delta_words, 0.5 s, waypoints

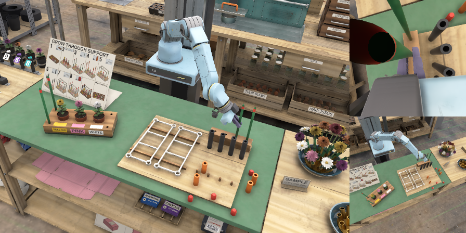R 348 924 1121, 68 68 -28, -39 1 -92, 9. Base. Camera 1064, 3 63 78, 100 -5 0

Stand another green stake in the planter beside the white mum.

R left 3 up 69 near 1 tipaway 0 close 9 B500500500
